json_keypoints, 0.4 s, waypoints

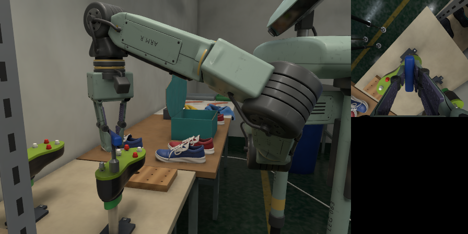R 633 98 248, 0 0 -100, 92 40 0, 16. Camera 568 680 420, -12 -97 -21, -99 12 0
{"arm": {"points": [633.4, 97.8, 368.2, 616.8, 90.9, 248.1, 650.2, 105.4, 248.2]}}

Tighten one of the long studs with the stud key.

{"arm": {"points": [633.0, 98.5, 368.1, 623.0, 97.1, 248.1, 643.2, 99.4, 248.1]}}
